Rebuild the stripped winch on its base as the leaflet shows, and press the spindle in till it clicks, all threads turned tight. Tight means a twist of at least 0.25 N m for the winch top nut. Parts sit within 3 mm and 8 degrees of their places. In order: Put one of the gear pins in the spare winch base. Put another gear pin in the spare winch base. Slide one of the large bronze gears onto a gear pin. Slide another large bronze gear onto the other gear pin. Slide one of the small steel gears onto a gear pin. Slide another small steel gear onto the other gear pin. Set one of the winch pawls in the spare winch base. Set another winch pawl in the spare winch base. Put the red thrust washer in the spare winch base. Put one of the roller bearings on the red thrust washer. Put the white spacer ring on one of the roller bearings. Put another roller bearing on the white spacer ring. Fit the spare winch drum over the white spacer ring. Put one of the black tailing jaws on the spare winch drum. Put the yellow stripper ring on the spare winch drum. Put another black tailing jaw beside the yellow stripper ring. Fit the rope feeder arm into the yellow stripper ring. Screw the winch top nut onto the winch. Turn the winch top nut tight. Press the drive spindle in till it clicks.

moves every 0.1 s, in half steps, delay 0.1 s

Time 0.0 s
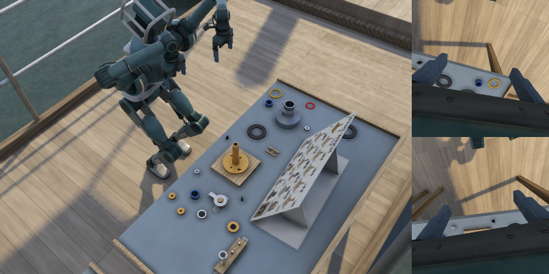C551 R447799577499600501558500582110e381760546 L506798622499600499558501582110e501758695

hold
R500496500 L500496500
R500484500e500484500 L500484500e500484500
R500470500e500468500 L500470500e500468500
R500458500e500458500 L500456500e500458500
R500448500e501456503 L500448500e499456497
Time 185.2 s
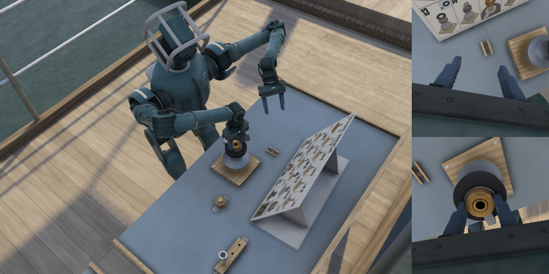C551 R513825499499600501417500444047e451747466 L561815538516587453404501470065e570778636

R501500498500606500500
R501500498497606501500
R501500498499606502500
R501500498500598500500
R501500498500562500500
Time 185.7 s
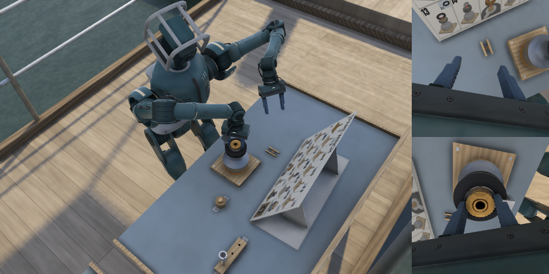C551 R514825499499600501408499540047e451738474 L561815538516587453404501470065e570778636

hold
R501500498500504500500
hold
hold
R501500498500498500510
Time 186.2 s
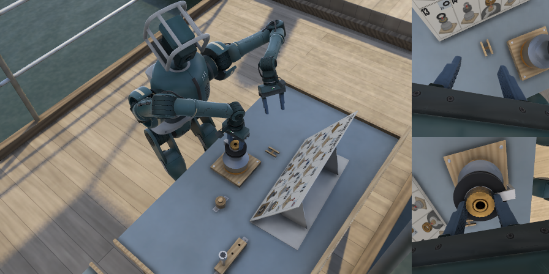C551 R514825499500600501423499564047e451735477 L561815538516587453404501470065e570778636

hold
hold
hold
R499500502500492500500
R499500502500456500500
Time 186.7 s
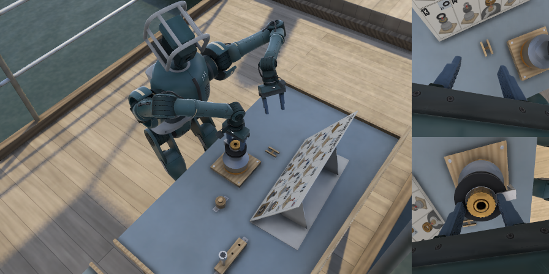C551 R514825499500600501423499564057e451736477 L561815538516587453404501470065e570778636

R500500500500416500500
R501500498500398500500
R500500500500394500500
R500500500500394500500
R500500500500394500500
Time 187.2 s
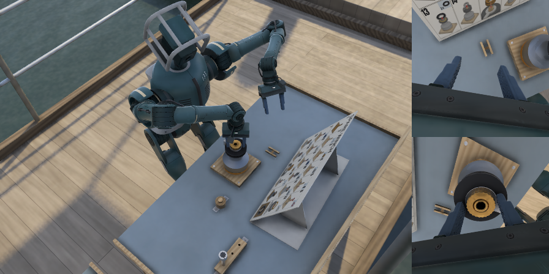C551 R514825499499600501400499496057e451742470 L561815538516587453404501470065e570778636

R500500500500394500500
R500500500500394500500e499524482
R500500500501394498500
R500500500501394498500
R500500500498394499500
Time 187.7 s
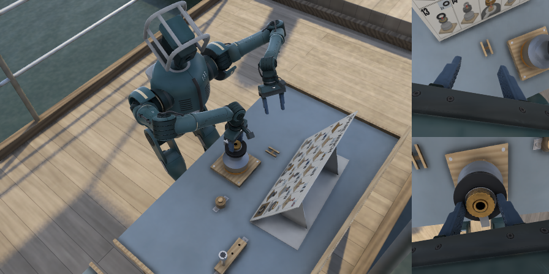C551 R514825499499600501450500413057e451750464 L561815538516587453404501470065e570778636

R500500500498394499500
R500500500500394500500
R500502500500394500500e502522490
R500502500500394500500
R499500502500394500500
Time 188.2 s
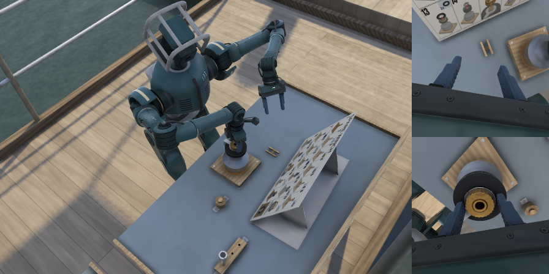C551 R514825499500600500546500411057e451758460 L561815538516587453404501470065e570778636

R500500500500394500500
R500500500500394500500
R500500500500394500500
R500500500500394500500e502514496
R500500500500394500500
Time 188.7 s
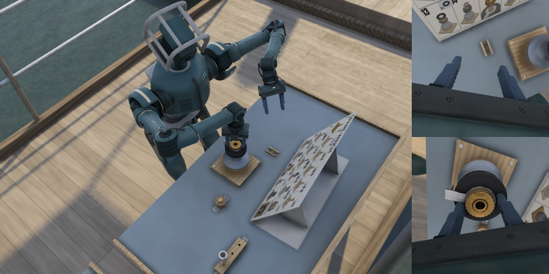C551 R514825499500600501600500492057e452765457 L561815538516587453404501470065e570778636

R500500500500394500500
R500500500500394500500
R500500500500392500500
R500500500498394499500
R500500500500402500500e501508498
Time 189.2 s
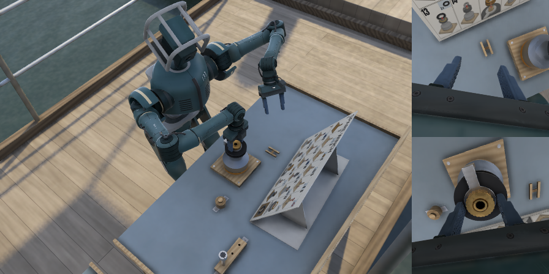C551 R514824499499600501560500580057e452770456 L561815538516587453404501470065e570778636

R500500500500438500500
hold
R500500500500496500500
R500500500500500500481
hold
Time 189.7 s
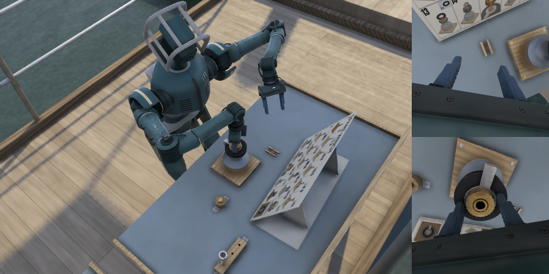C551 R514824499499600500516500599057e453771456 L561815538516587453404501470065e570778636

hold
hold
R500500500500508500500
R500500500500542500500
R500500500500578500500
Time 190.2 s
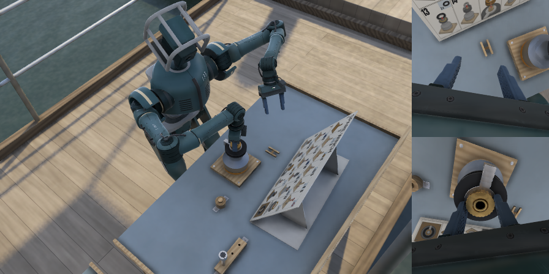C551 R514825499499600501519500598047e453771456 L561815538516587453404501470065e570778636

R500500500500594500500
R500500500500598500500
R500500500500600500500e498478506
R500500500500600500500
R500500500500598500500
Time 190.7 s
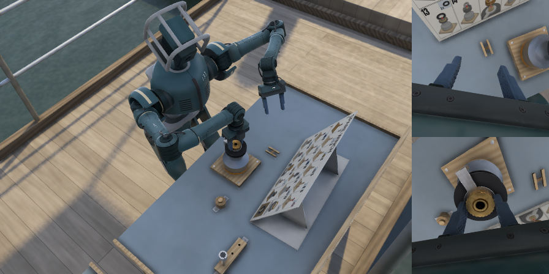C551 R514825499500600500586500551047e452767456 L561815538516587453404501470065e570778636

R500500500500598500500
R500500500500598500500e499478508
R502500501500598500500
R502500501502600501500
R502500501502600501500
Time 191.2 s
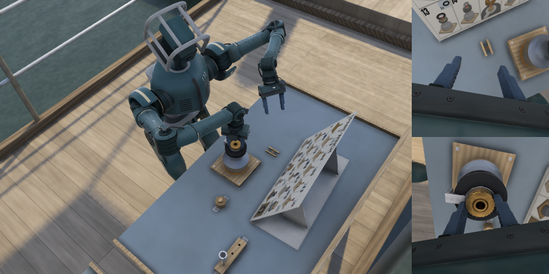C551 R513825499500600500592500462047e451762458 L561815538516587453404501470065e570778636

R502500501500600500500e498474510
R502500501500598500500
R503500499500598500500
R503500499502598501500
R503500499502598501500e500472515
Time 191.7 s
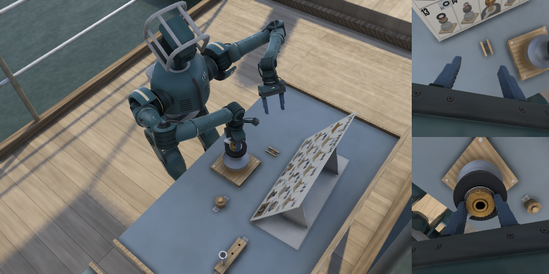C551 R513825499500600500523500403047e451756460 L561815538516587453404501470065e570778636

R503500499500600500500
R503500499500600500500
R503500499500598500500
R503500499500588500500
R503500499500576500500
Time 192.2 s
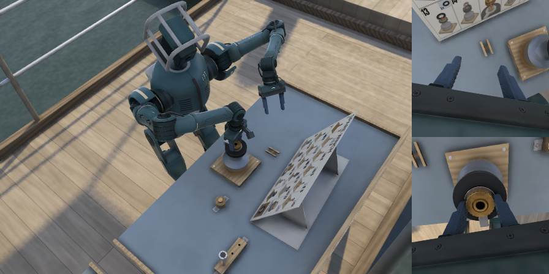C551 R513825499499600500436500423047e451749464 L561815538516587453404501470065e570778636

R501500498500564500500
R500500500498550499500
R500500500498530499500
hold
hold
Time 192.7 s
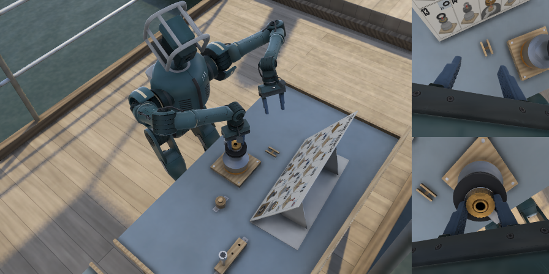C551 R513825499499600500407499464047e451746467 L561815538516587453404501470065e570778636

R500500500500504500510
hold
hold
hold
hold
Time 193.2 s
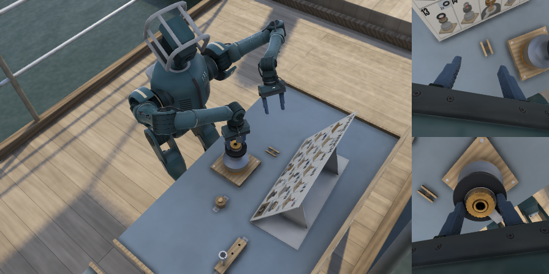C551 R513825499499600500406499466057e451746467 L561815538516587453404501470065e570778636

hold
R500480500e493488506
R500460500e488482508
R498460488498498499500e482484501
R495472470496498498497
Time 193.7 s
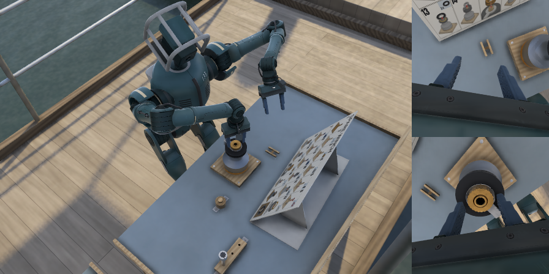C551 R513819499500600500406499466057e450743468 L561815538516587453404501470065e570778636

R489484439493500497500
R485494413489500495500
R482500399489500495500
R482504394486500496500
R483508393486500496500
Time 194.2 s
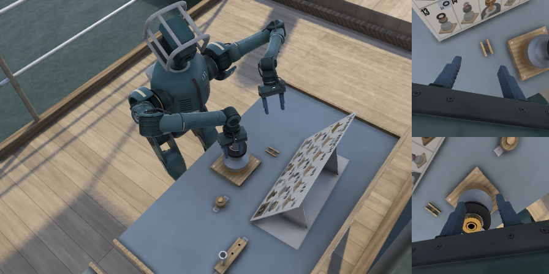C551 R510817478503600492406500466054e440743463 L561815538516587453404501470065e570778636

R483508393486500496500
R482508394487500495500
R482510394485500494500e465512485
R482512394484500496500e467514486
R482510394484500496500e469534476
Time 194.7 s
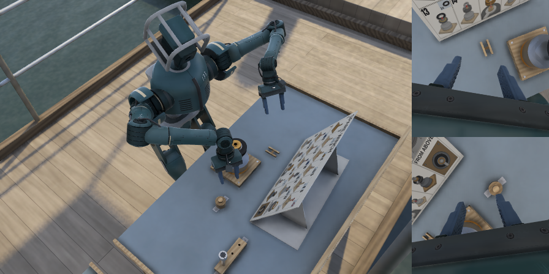C551 R505819449508597479406500465054e429748457 L561815538516587453404501470065e570778636

R482512394487502495500
R482512394487502495500
R484512395487500495500e476540479
R483514397486500496500e480542481
R482516394484500496500
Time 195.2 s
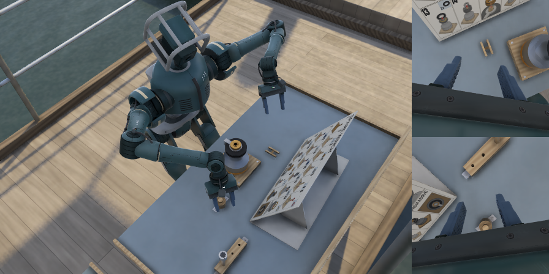C551 R500822420512594468406501466054e422757452 L562815538516587453404501470065e570778636

R484514395485500494500
R485514398487500495500
R486518401487500495500
R491520420489500495500
R494518443491500496500
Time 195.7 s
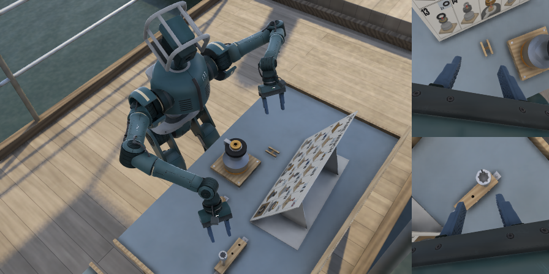C551 R496827392517589457406501466054e420766448 L561815538516587453404501470065e570778636

R499508471
R501502492
hold
hold
hold
hold
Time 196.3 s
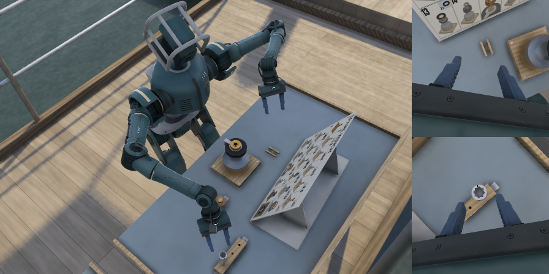C551 R495829387518587454406501466054e421768448 L561815538516587453404501470065e570778636

hold
R502500501
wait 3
R505520489
R509540480499500502500
R510544476
R508534482
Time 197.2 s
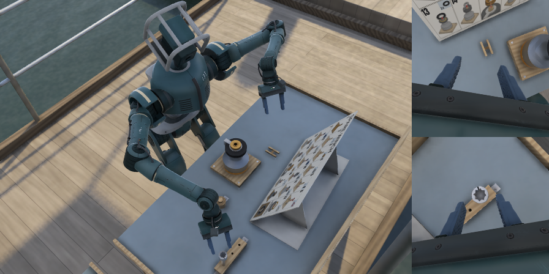C551 R497833385517587454406501466054e424771447 L561815538516587453404501470065e570778636

R504518491
R500506496
hold
R500500500498498499468
hold
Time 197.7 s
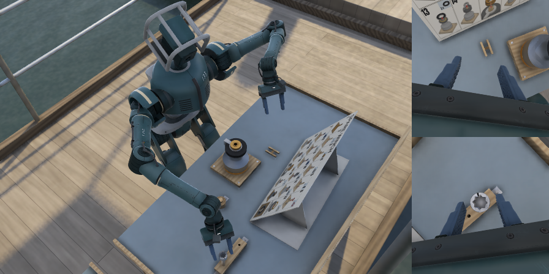C551 R498838382517587454406500466054e427774447 L561815538516587453404501470065e570778636

R500500500500500500500
hold
hold
hold
hold
